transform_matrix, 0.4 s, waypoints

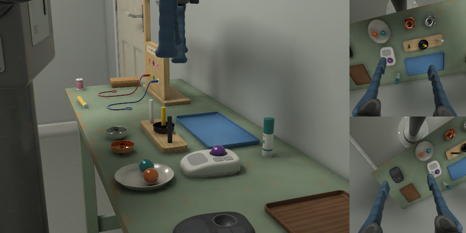R 357 -213 315, 0 0 -100, 14 99 0, 113. L 405 101 247, 0 0 -100, 12 99 0, 124. Camera 303 -968 421, 8 95 -30, 100 -8 -1
right matrix: -0.990 0.143 0.000 0.357 0.143 0.990 0.000 -0.213 0.000 0.000 -1.000 0.315; gripper: 0.113
left matrix: -0.992 0.123 0.000 0.405 0.123 0.992 0.000 0.101 0.000 0.000 -1.000 0.247; gripper: 0.124

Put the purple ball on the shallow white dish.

right matrix: -0.918 0.396 -0.002 0.397 0.396 0.918 0.000 -0.147 0.002 -0.001 -1.000 0.281; gripper: 0.077
left matrix: -0.992 0.124 0.000 0.404 0.124 0.992 0.000 0.147 0.000 0.000 -1.000 0.259
